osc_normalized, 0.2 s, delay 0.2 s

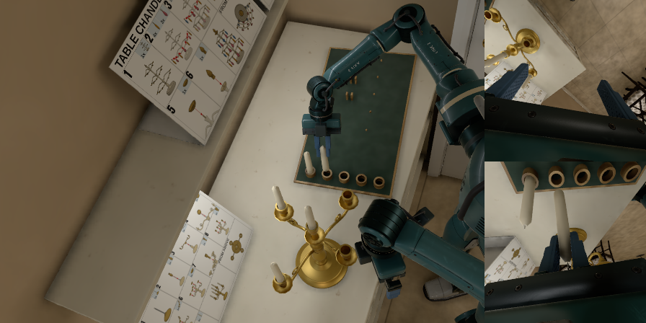R 395 -380 184, 16 47 -87, -95 32 -1, 17. L 398 122 582, 0 0 -100, 0 100 0, 110. Base. Camera 525 443 1626, 7 -52 -85, -95 22 -21

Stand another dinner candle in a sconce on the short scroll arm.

[0.020, 0.203, 0.257, 0.008, -0.003, 0.059, 0.99, 0.000, 0.000, 0.000, 0.000, 0.000, 0.000, -1.00, 0.000, 0.000, 0.000]
